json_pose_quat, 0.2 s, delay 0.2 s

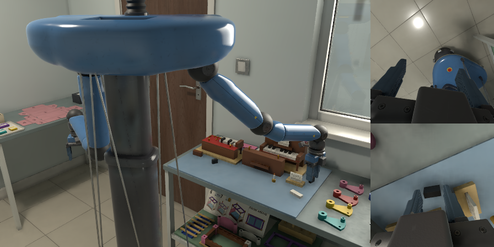R 353 -711 770, 0 0 -100, -73 68 0, 40. L 310 440 809, 0 0 -100, 30 -95 0, 94. Base. Camera -1043 -350 1563, 92 16 -37, 17 -99 -1
{"right": {"position": [0.353, -0.711, 0.770], "rotation": [0.001, 0.400, -0.916, -0.001], "gripper": 0.040}, "left": {"position": [0.310, 0.440, 0.809], "rotation": [0.000, 0.989, 0.150, 0.000], "gripper": 0.094}, "base": [0.000, 0.000, 0.000]}

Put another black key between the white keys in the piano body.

{"right": {"position": [0.353, -0.711, 0.766], "gripper": 0.024}}
